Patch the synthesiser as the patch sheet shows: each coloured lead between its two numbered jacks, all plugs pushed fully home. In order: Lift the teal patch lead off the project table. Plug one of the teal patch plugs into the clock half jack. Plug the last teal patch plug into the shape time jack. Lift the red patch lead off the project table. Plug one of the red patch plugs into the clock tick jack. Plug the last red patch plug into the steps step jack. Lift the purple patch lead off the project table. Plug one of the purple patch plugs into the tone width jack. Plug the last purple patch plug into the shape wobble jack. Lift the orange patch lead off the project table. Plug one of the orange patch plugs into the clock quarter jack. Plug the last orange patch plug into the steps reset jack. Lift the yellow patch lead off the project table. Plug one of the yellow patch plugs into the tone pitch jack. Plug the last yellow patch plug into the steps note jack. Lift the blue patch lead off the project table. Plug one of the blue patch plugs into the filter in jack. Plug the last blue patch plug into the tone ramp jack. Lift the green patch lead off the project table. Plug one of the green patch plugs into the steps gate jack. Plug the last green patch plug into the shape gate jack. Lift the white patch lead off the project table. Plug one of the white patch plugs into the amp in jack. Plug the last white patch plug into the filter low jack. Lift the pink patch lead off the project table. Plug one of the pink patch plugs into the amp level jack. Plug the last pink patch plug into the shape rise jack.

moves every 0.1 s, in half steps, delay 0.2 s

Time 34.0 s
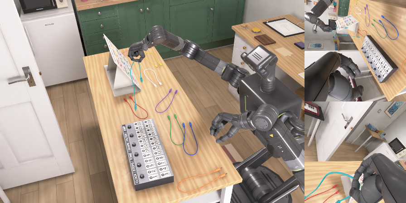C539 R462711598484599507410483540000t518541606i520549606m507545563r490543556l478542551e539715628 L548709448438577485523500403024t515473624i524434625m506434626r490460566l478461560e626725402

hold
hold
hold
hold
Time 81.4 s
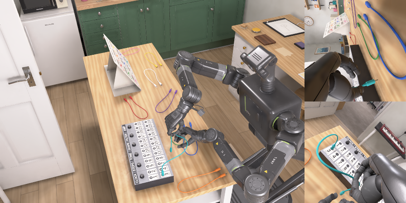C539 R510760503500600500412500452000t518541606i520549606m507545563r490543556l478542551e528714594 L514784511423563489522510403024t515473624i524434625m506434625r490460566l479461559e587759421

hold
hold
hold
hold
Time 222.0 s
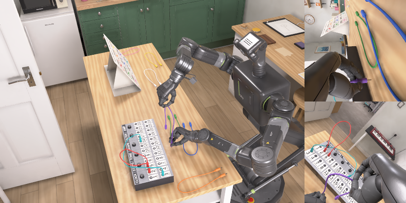C539 R501727521494600497413493452000t518540607i519552608m507545563r490543556l478541551e534701612 L507789519424564490523513404004t515465624i524445626m506446625r490458556l478459551e598740444

R482450499482502534500 L497442489500502494500l500499500e504404514
R478458496482502532500 L493454488497502495500
R475466493482500532500 L488464484498500493500
R467472490484500533500 L479472486500500494500
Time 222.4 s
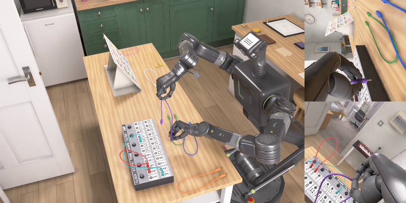C539 R497717520474596486416471454000t518540607i519552608m507545563r490543556l478541551e535698615 L507778517426567491523512403004t515465624i524445626m506447626r490457556l478458551e599726445

R443482489486500525500 L453480484499500496500
R421492485490500518500e491518483 L428490481499500496500
R405500484492500514500e488522476 L413494476e442418610
R404502486492500514500e488526471 L413498478e445480571
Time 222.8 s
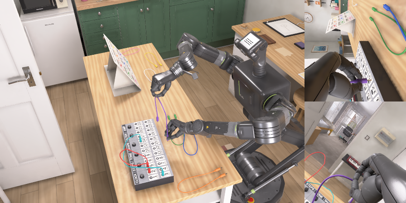C539 R487711517456587476424450458000t518540607i519552609m507545563r490543556l478541551e535699617 L500772513428569491523511403004t515465624i524445626m506447626r490457556l478458551e597708453

R405502484492500514500e487530465 L414502479499500498500t501487496i498508497m500507497e445520544
R410504482492500514500e489530459 L416504479499500498500t501486496e445534538
R417510484494500515500 L424510482499500498500t501485495i498509496m500507496e448540535
R430514490494500513500 L435514487e454544528
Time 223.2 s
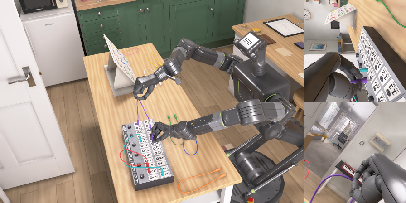C539 R466711513449581472429441461000t518540607i519552609m507545563r490543556l478541551e532704611 L481772508430570491523510403004t515465624i524445626m506447626r490457556l478458551e584700470

R459520496 L464518494500498500500e471536512
R488522499 L490520499e488526497
L502512501t501487496i498507498m499506497
Lt501489497i499506498m499505498
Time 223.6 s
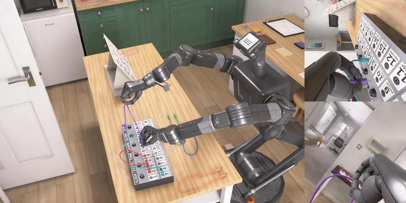C539 R453714510444577469433436463000t518540607i519552609m507545563r490543556l478541551e531710604 L469775505431572491523510403004t515465624i524446626m506447625r490457556l478458551e576708475

hold
R501504502
Li498507498m500506497
hold
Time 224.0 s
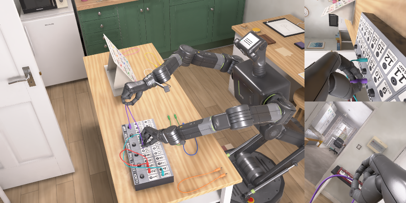C539 R454715510443576469433436463000t518540607i519552609m507545563r490543556l478541551e531710605 L469776505430571490524510403003t515465624i525446626m506447626r490457556l478458551e575709474

hold
R503500503
hold
hold
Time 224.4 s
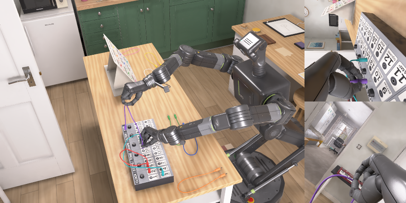C539 R454715510444577469433436463000t518540607i519552609m507545563r490543556l478541551e531710605 L469776505430571490524510403003t515465624i525446626m506447626r490457556l478458551e575709474

hold
hold
hold
hold
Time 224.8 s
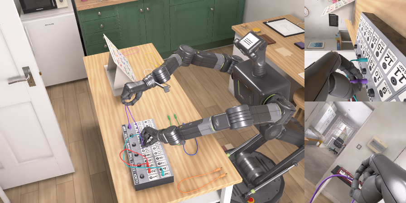C539 R454715510444577469433436463000t518540607i519552609m507545563r490543556l478541551e531710605 L469776505430571490524510403003t515465624i525446626m506447626r490457556l478458551e575709474

hold
hold
hold
hold
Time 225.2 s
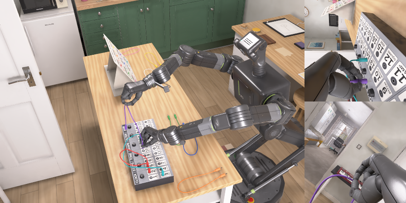C539 R454715510444577469433436463000t518540607i519552609m507545563r490543556l478541551e531710605 L469776505430571490524510403003t515465624i525446626m506447626r490457556l478458551e575709474

hold
hold
R504504501 L502502501504500499500
R504510501 L502504499509500497500
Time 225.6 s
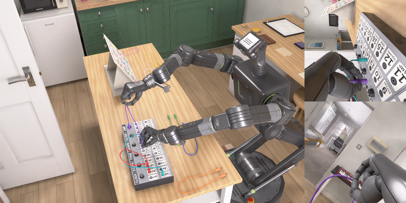C539 R454715510444577469433436463000t518540607i519552609m507545563r490543556l478541551e531710605 L469776505430571490524510403003t515465624i525446626m506447626r490457556l478458551e575709474

R502514501 L501504496512500495500
R502514501 L501504498511500497500e497520489
R502512501 L502506499509500498500
R504510501 L502510499
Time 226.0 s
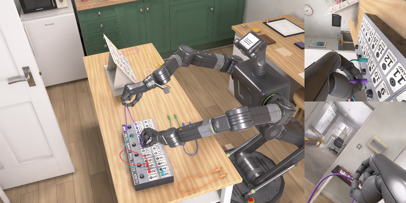C539 R454717510444577469433436463000t518540607i519552609m507545563r490543556l478541551e530711605 L469776504432573495524516404003t515465624i525446626m506447626r490457556l478458551e575711473

R504508501e497502495 L501508502e497514495
R503510503 L503510505e497514495
R501512502 L502512501e497514497
R501512502 L502512501e497514495
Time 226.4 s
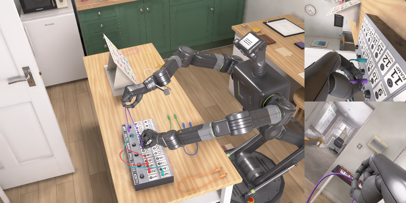C539 R454719509444576469433436463000t518540607i519552609m507545563r490543556l478541551e530712605 L469778504432574497524518405003t515465624i525446626m506447626r490457556l478458551e575714470

R504508501 L502510501e499512496
R503516503 L504516501e497514497
R501502502 Lt502487496i498508497m500507497e498506499
L502508501t502486496
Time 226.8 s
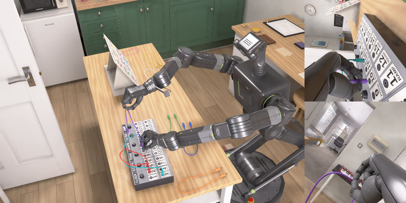C539 R454721509444577469433436463000t518540607i519552609m507545563r490543556l478541551e529714605 L469780504432574497524518405003t514465624i524446626m506447625r490457556l478458551e575717469

Lt502484495i497509496m500508496
hold
hold
hold
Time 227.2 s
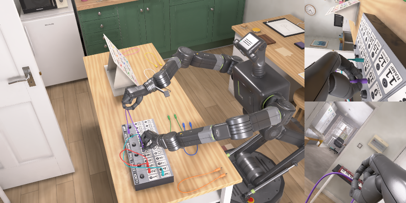C539 R454722510444576469433436463000t518540607i519552609m507545563r490543556l478541551e529714606 L469780504432573497524518405003t515465624i524446626m507447626r490457556l478458551e575718468

hold
hold
hold
hold
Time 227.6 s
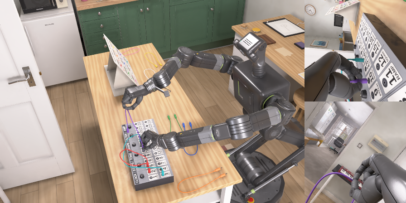C539 R454722510444577469433436463000t518540607i519552609m507545563r490543556l478541551e529714606 L469780504432573497524518405003t515465624i524446626m507447625r490457556l478458551e575718468

hold
hold
hold
hold
